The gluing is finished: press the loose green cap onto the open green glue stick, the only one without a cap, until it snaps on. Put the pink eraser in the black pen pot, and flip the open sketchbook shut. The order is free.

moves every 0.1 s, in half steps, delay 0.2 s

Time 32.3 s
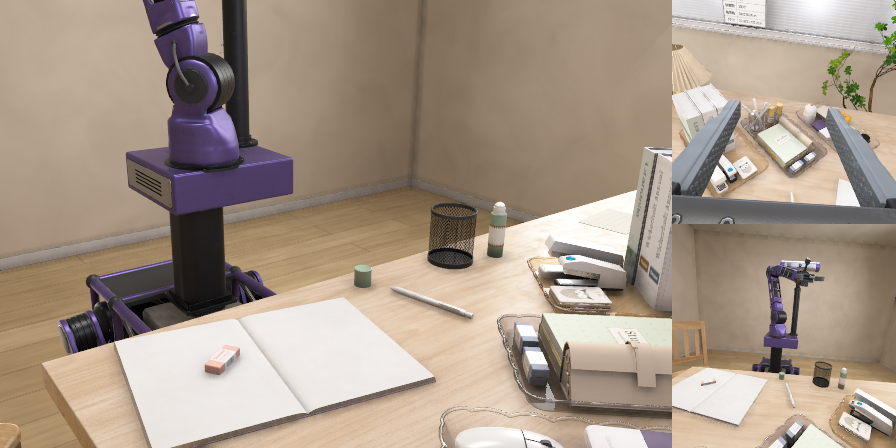C519 R532490509567523430428500431080e407454578

hold
R492512490502504501500
R480528475506510502495
R465550458511518502500e508498488
R454566443515524503497e515496481
R448576434518528505500e522494481
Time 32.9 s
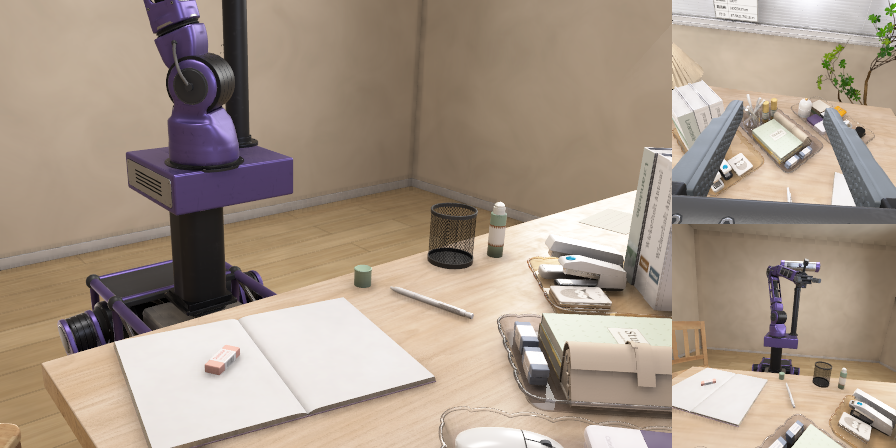C519 R528496504562526426423502436075e409453577

R444580432518530505497e529492481
R443582431518530505500e535492483
R443580434518528505500e540490483
R457558452512522503500e531494482
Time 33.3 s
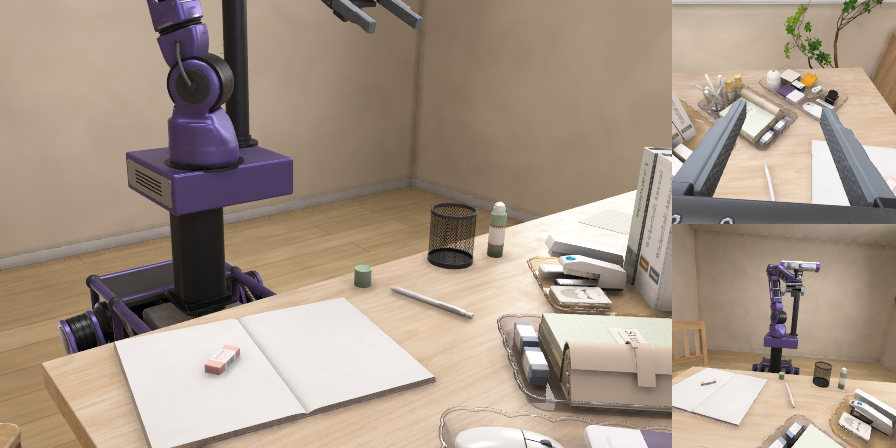C519 R516513489544538419411507455069e415452573

R481526478e511498483
Re495502485
R498500499502502501497
R483526479507510500500e515498491
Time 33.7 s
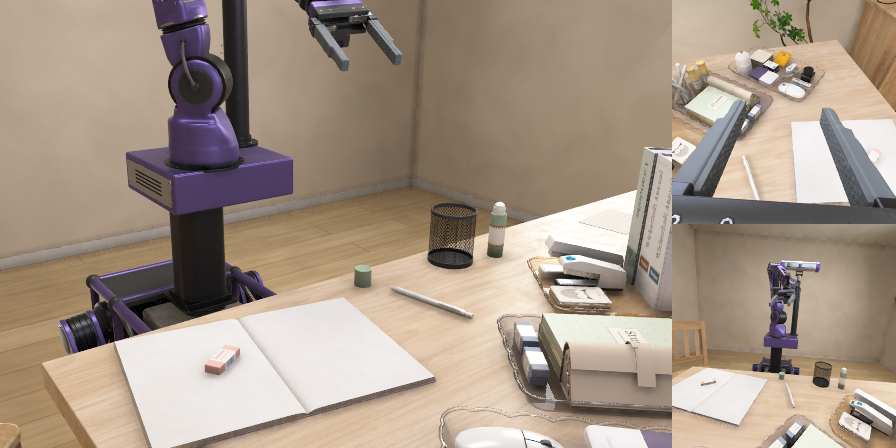C519 R510521483536543417407508464069e418451569

R460558455513520502500e540494486
R464550460511518502500e534496484
R485520483e509500487
R497502498502502501500e494502487
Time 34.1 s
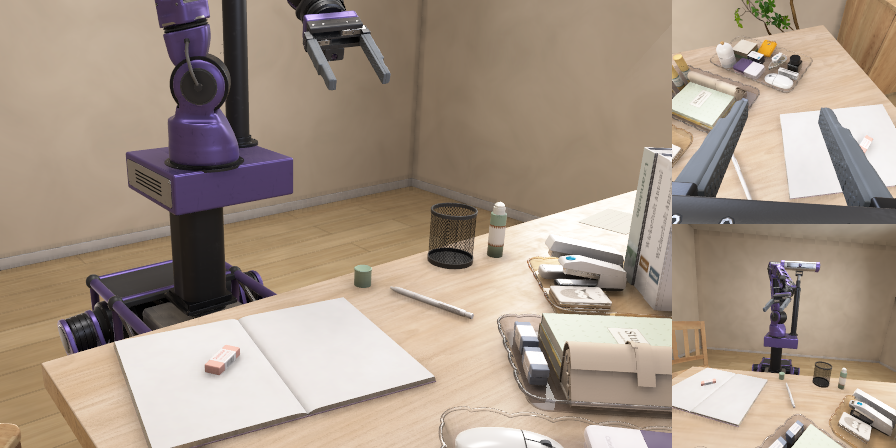C519 R504529476527549417404510474066e423451567

R496504495502502501497e496502488
R477532473508512503500e533496498
R455564449514522504497e587492517
R447578439517528504500
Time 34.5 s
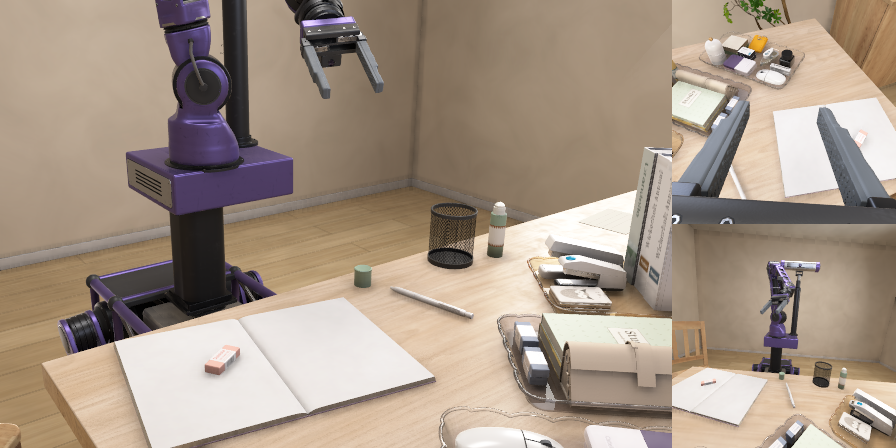C519 R502532474523552418403509479063e425451565

R441582437519530503497
R444582436519528503500
R444580436518528505497
R443580438518530505500
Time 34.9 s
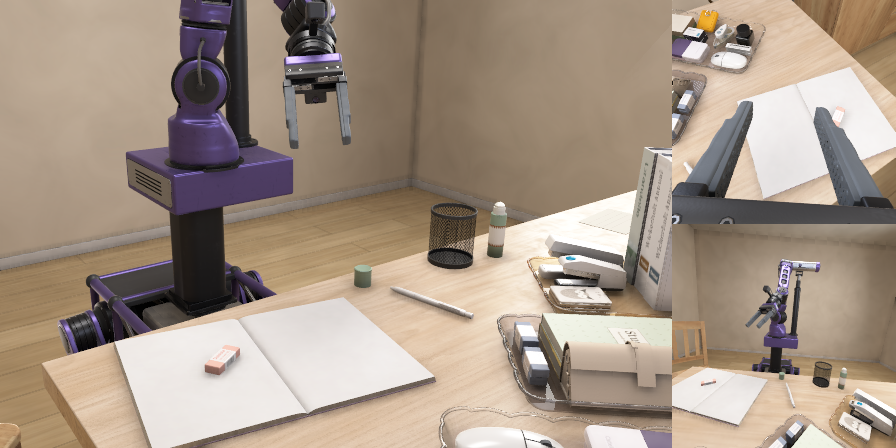C519 R488552458502564424400507504055e457452569

R444580439517528504496
R443580441517528504500
R448582444517528504500
R448584444513520502500
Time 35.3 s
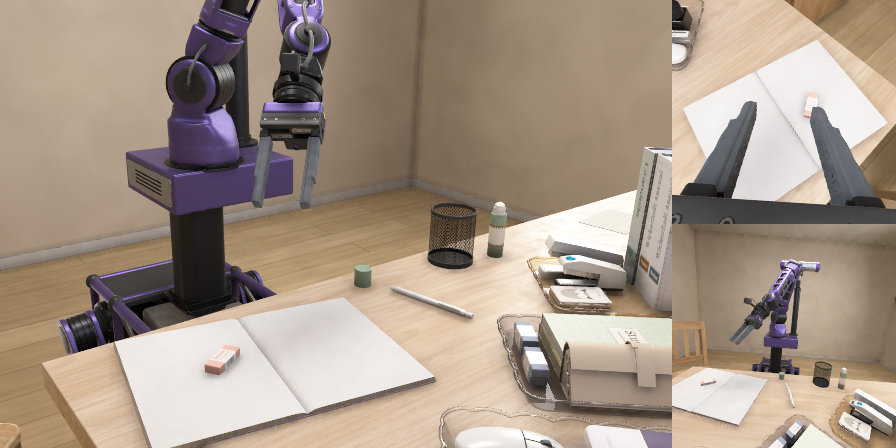C519 R478567447486572432403503523050e474462554

R453586445509512501500
R458586448
R463584451
R469564463
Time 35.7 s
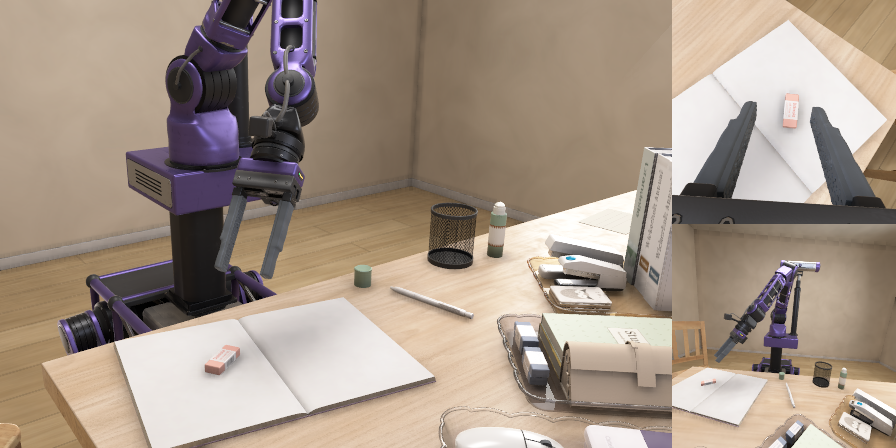C519 R467585435478577440406500534050e481474535

R479542474
R489520488
R496506495
hold
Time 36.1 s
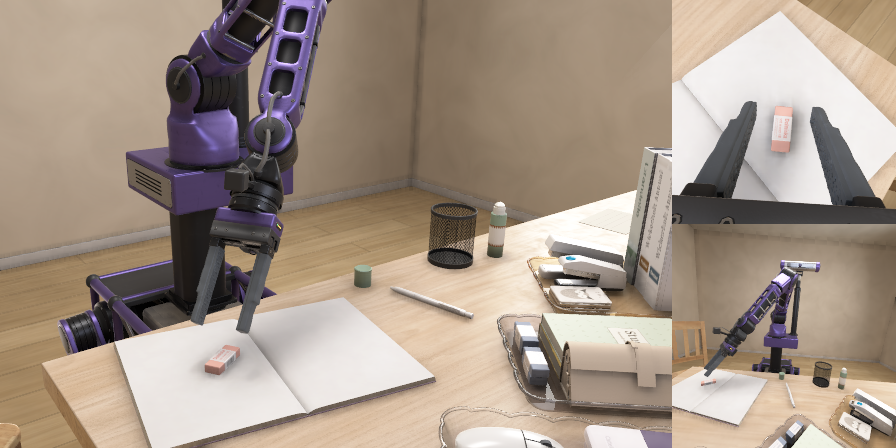C519 R462596429478577439406500533050e487484527

hold
R501518503500502500495
R502536504500502500492
R504542505500502500500
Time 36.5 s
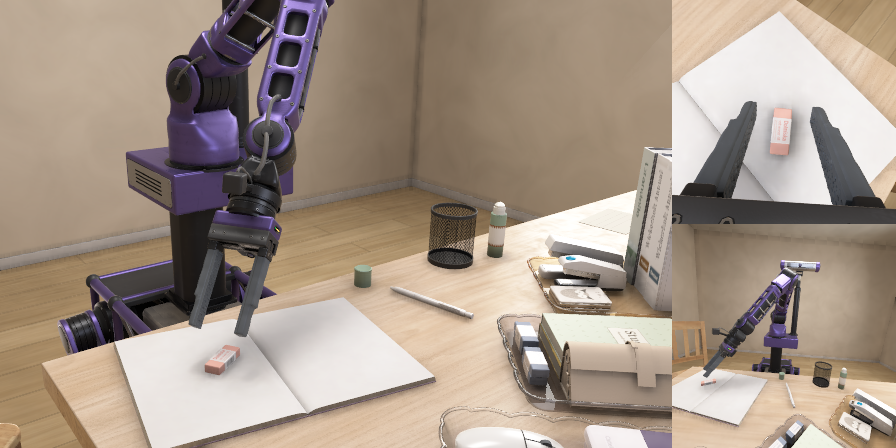C519 R462597429478577439406500534046e488485527

R502538504
R501532503
R499524502
R499514502
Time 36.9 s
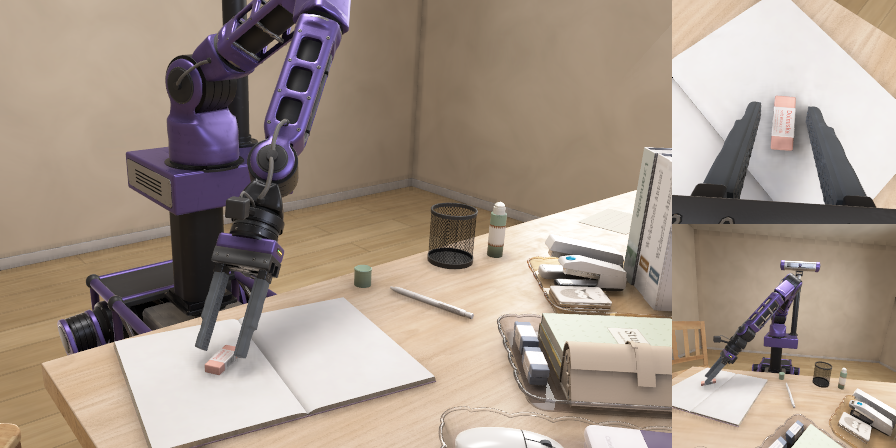C519 R463606430478577440406500535042e495494527

hold
R500500500
R500500500500500500468
hold
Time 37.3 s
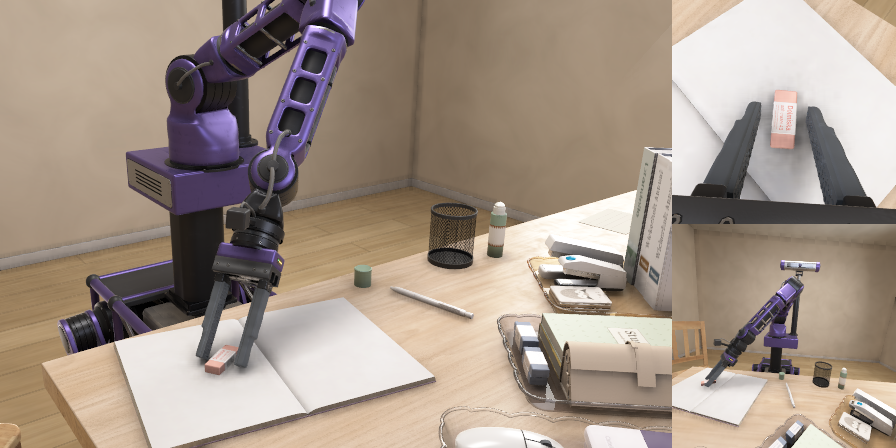C519 R463607430478576440406500535042e497496527

R500500500
hold
hold
hold
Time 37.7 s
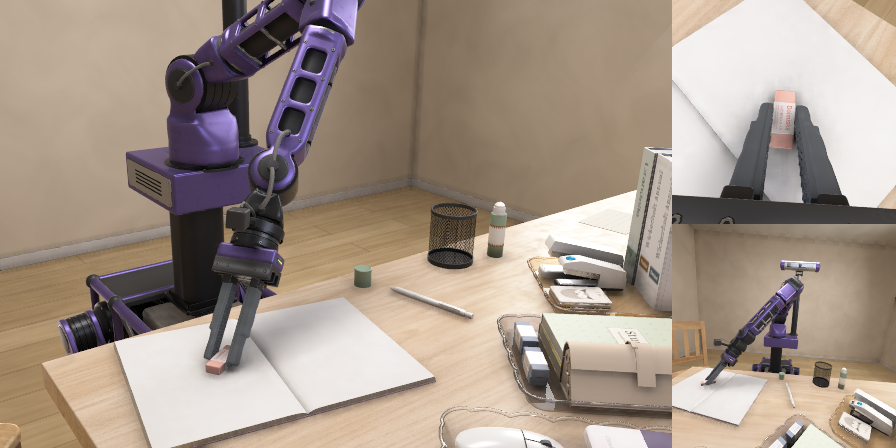C519 R463607430478576440406500535020e497496527

R511480512
R524456525
R537434539
R542422545
R549414549
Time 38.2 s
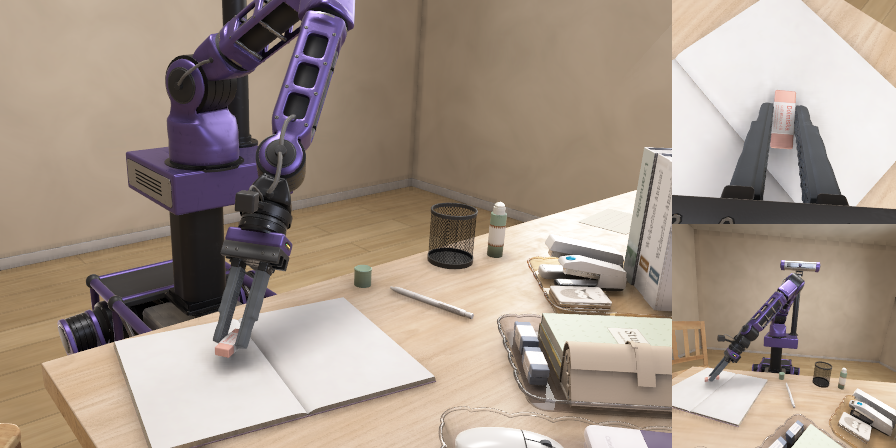C519 R469597436478576439406500535020e494487533

R550418552
R555428558503500499500e449436555
R561440564506500499500
R567462573511498498500
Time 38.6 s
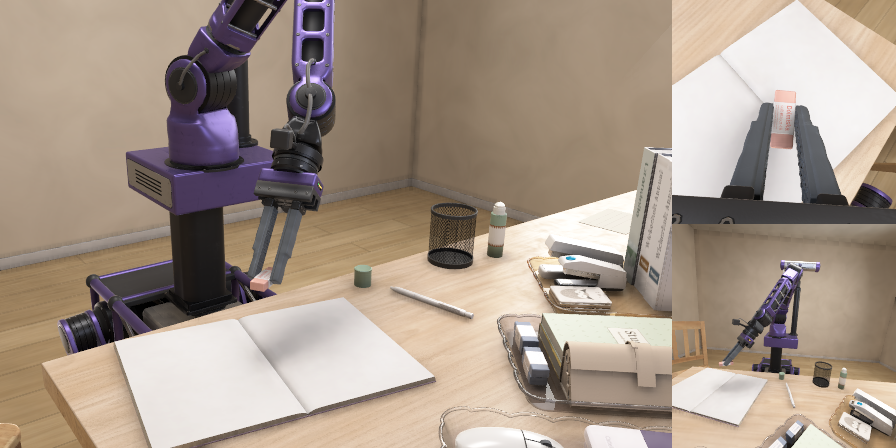C519 R479581446478577440406501534020e483470545

R572478579517496497500
R576490581518496495500
R577498582518496495500
R577502582518496495500
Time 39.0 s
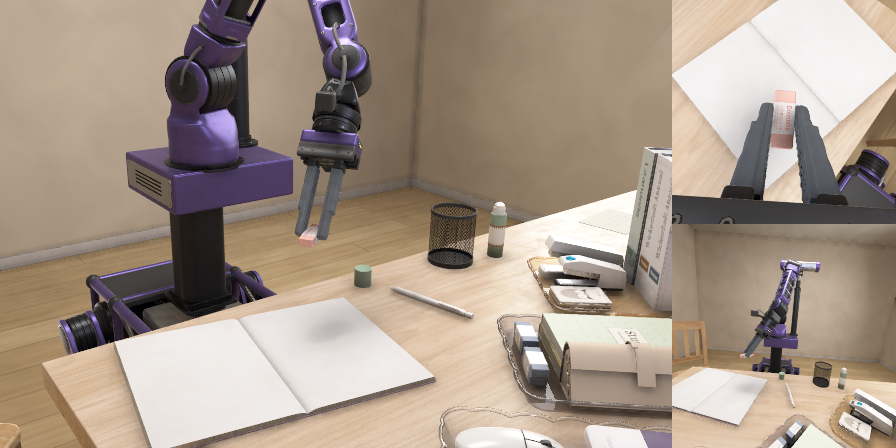C519 R494575463482583447405500532020e474462552

R577500582518496495500
R577500582518496495500
R576502584518496495500
R576500584518494495500e512502515
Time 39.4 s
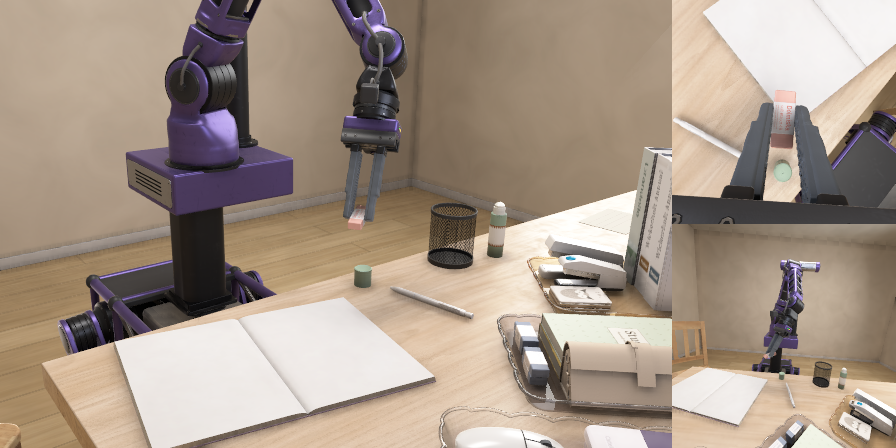C519 R511575481486590458404499529020e473461555

R576500584518494495500
R577500582518496495500
R576500581518496495500
R576500584518496495500
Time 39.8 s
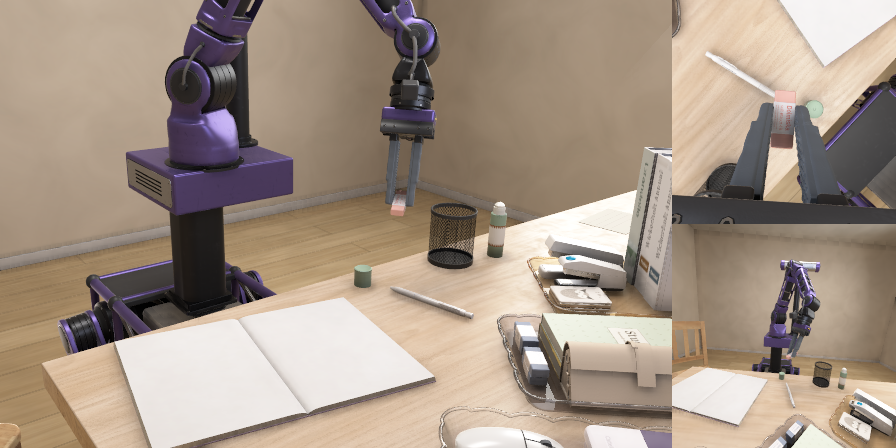C519 R528575499491595469403499526020e476462557

R575498583518496495500
R572498579515496495500
R567500573515496495500
R549500554512498496500
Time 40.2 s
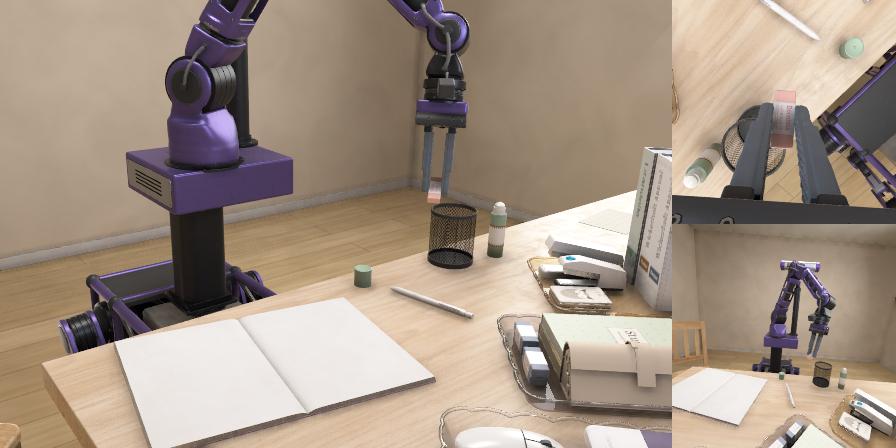C519 R546575518495598482402500522020e480464558

R527500532507498497500
R513498516
hold
hold
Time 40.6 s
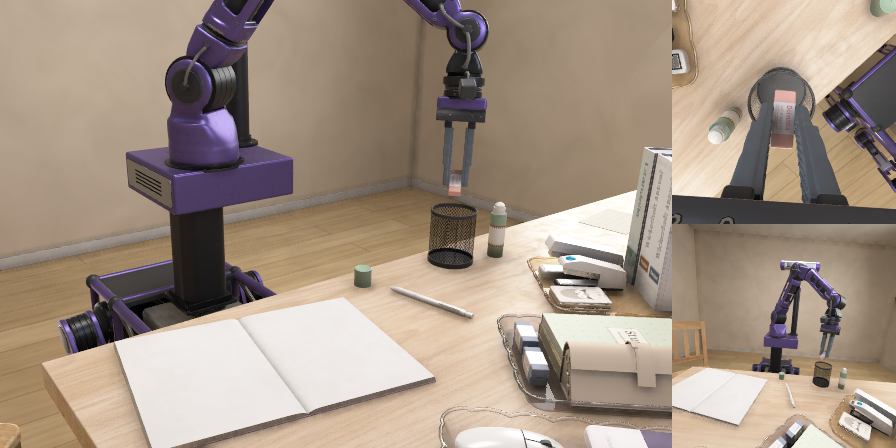C519 R551575525497599486402500521020e483466559

hold
hold
R499524494
R498548489
R498566492
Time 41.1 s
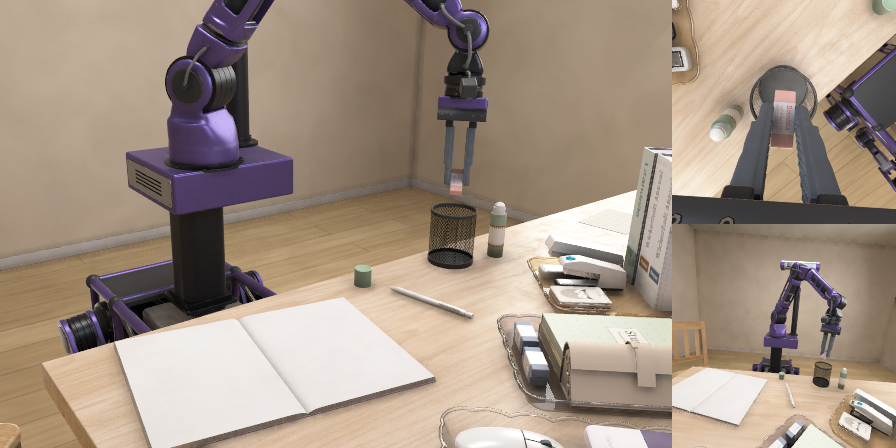C519 R551577524497599486402500521020e484466558

R498570499e532526495
R500572500e535528497
R502570501e535530494
R500564500e530528491
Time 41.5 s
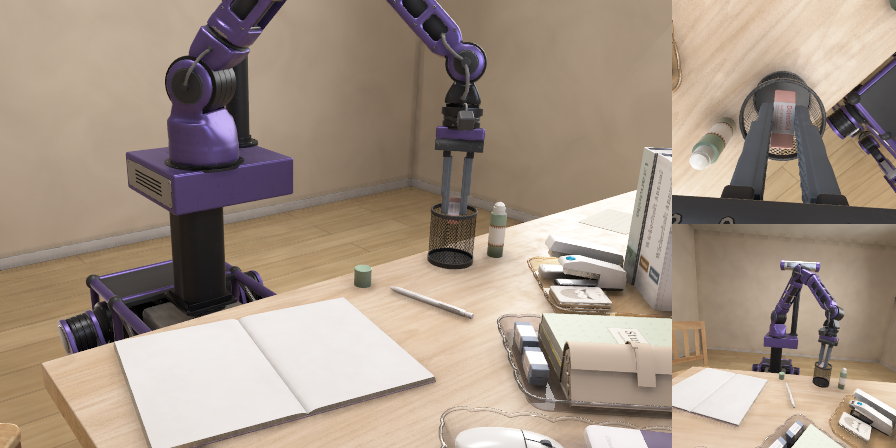C519 R551591523497599486402500521020e491472556

R500554500e524526492
R500540500e518520495
R500530500500500500510e514514497
R497516501502500501508e508508498
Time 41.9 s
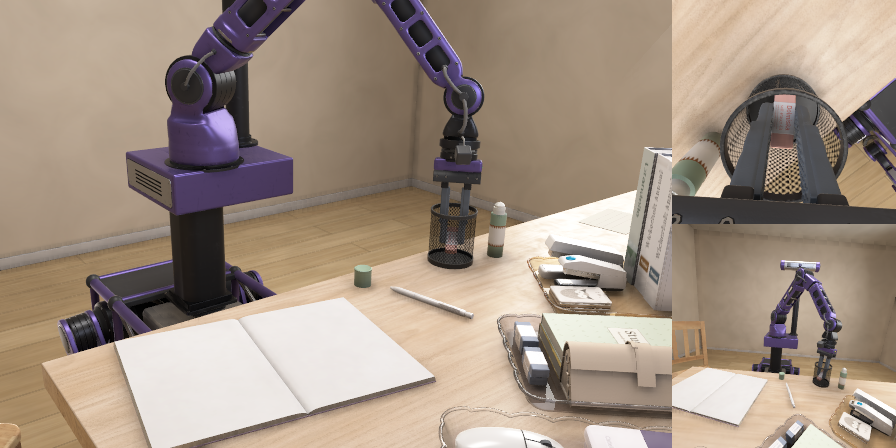C519 R551603523497599486402500521020e496477555

R500504500
hold
hold
R500500500
